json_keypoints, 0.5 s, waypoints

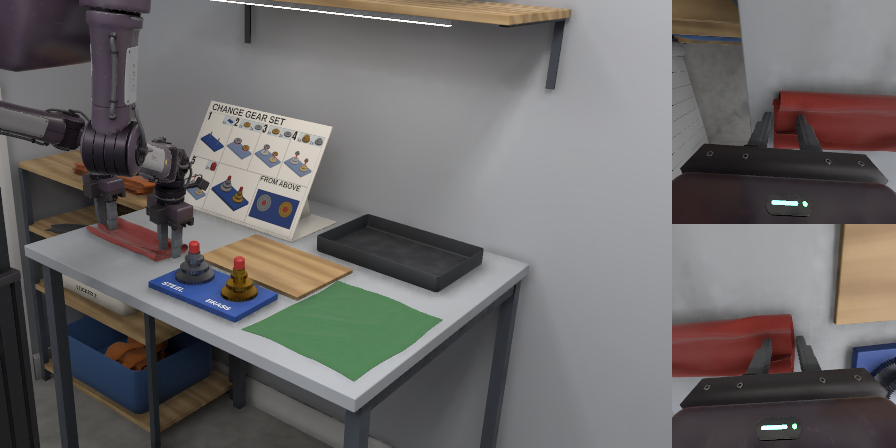R 351 -53 14, 1 6 -100, -17 -98 -6, 35. L 386 179 14, -1 -5 -100, -17 -98 6, 35. Base. Camera -799 -1114 674, 82 45 -36, 50 -87 5
{"right": {"points": [349.7, -60.5, 133.5, 355.4, -26.2, 15.4, 346.1, -80.5, 12.0]}, "left": {"points": [386.4, 186.0, 133.5, 380.9, 152.3, 15.2, 390.2, 206.5, 12.1]}, "base": [0.0, 0.0, 0.000]}

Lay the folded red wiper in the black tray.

{"right": {"points": [350.9, -50.0, 132.0, 353.6, -32.8, 12.8, 350.2, -52.6, 11.6]}, "left": {"points": [384.1, 174.2, 132.9, 381.5, 157.8, 13.6, 384.9, 177.5, 12.5]}, "base": [0.0, -0.1, 0.000]}
